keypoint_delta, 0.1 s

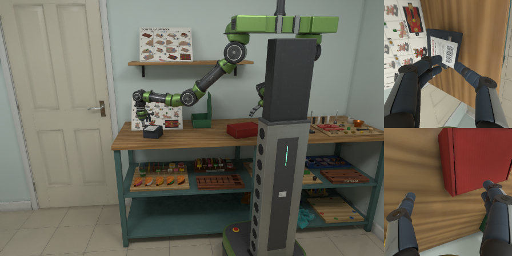R 525 546 2035, -35 93 -14, -87 -37 -32, 126, tips 0 -73 146, 12 72 147, -12 72 147. L -321 522 1801, 15 74 65, -16 67 -73, 22, tips 0 20 146, 12 -19 147, -12 -19 147. Base. Camera 1542, 0 30 95, 100 1 0

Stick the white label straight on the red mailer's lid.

R496501502500499500500499500t500500500i500500500m500500500 L496503502501497503500503497t500500500i500500500m500500500 B500500500
